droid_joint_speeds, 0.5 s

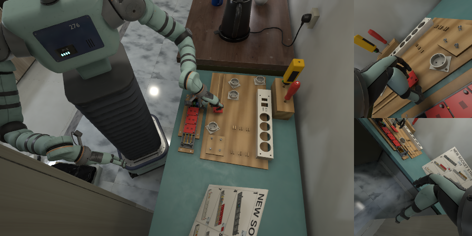R joints 34 29 -38 101 75 -82 12, 439 -50 109, 0 0 -100, 47 88 0, 81, tips 13 -10 103, 18 89 104, 3 90 105. L joints -5 42 -9 116 39 -108 115, 354 426 52, 4 -2 -100, -50 -87 0, 30, tips 13 -10 91, 13 -68 92, 5 -36 62. Torso joints 370. Base. Camera 769 163 819, -50 12 -86, 38 92 -9

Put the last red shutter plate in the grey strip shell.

[0.00, 0.00, 0.00, 0.00, 0.00, 0.00, 0.00, 0.00, 0.000, 0.000, 0.000, 0.000, 0.000, 0.000, 0.000, 0.000, 0.000, -0.07, 0.12, 0.09, -0.15, 0.04, 0.16, -0.13, 0.62, 0.000, 0.002, 0.001, 0.000, -0.003, 0.000, 0.000, -0.001, 0.001, 0.000, 0.000, 0.000, 0.000]
